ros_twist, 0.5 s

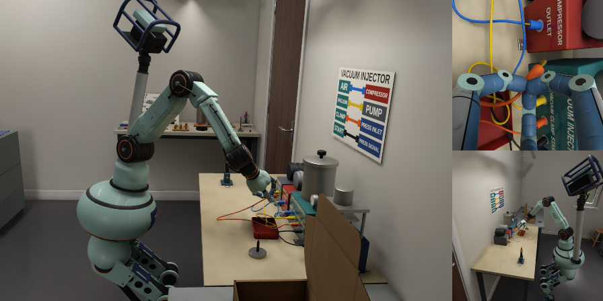R 511 -210 909, 58 35 -74, 77 -53 35, 1, tips 0 -9 133, 5 3 130, -8 7 133. Base. Camera 204 -1524 1439, 9 96 -25, 100 -8 4

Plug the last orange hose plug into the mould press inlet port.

twist: {linear: {x: 0.001, y: -0.237, z: -0.011}, angular: {x: 0.01, y: -0.01, z: -0.46}}
gripper: {position: 0.007}
thumb: {thumb_x: 0.000, thumb_y: 0.006, thumb_z: -0.004}
index: {index_x: -0.004, index_y: -0.004, index_z: -0.006}
middle: {middle_x: 0.006, middle_y: -0.004, middle_z: -0.007}
cmd_vel: {linear: {x: 0.000, y: 0.000}, angular: {z: 0.000}}
